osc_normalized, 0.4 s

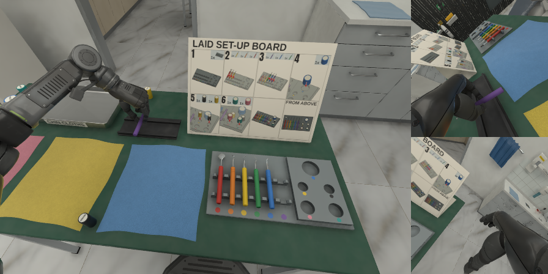R 409 -456 265, 0 0 -100, 100 0 0, 96, tips 15 -12 123, 21 106 124, 4 106 125, -13 107 122, -28 104 102. L 510 268 56, 0 0 -100, 0 100 0, 1, tips 15 -35 124, 16 -57 125, 7 -45 63, -10 -43 56, -22 -42 51. Base. Head 6 49. Camera 92 7 517, 62 7 -78, 10 -100 -1

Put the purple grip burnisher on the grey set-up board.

[0.000, 0.000, 0.000, 0.000, 0.000, 0.000, -1.00, 0.000, 0.000, 0.000, 0.000, 0.000, 0.000, 0.000, 0.000, 0.000, 0.000, 0.000, 0.000, 0.000, 0.000, 0.000, -0.021, -0.013, 0.001, 0.000, 0.000, 0.000, 1.00, 0.000, 0.000, 0.000, 0.000, 0.000, 0.000, 0.000, 0.000, 0.000, 0.000, 0.000, 0.000, 0.000, 0.000, 0.000, 0.000, 0.000, 0.000, 0.000, 0.000]
